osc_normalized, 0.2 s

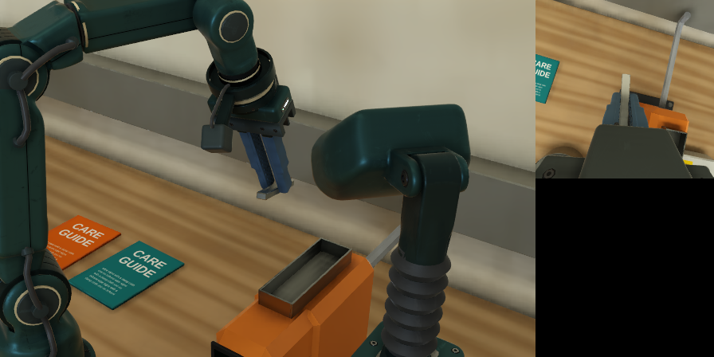R 269 -117 252, 41 0 -91, 15 -99 7, 12. Camera -325 -512 623, 73 50 -46, 57 -82 2

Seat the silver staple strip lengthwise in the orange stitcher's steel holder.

[-0.197, -0.242, 0.034, -0.065, -0.022, -0.092, 1.00]
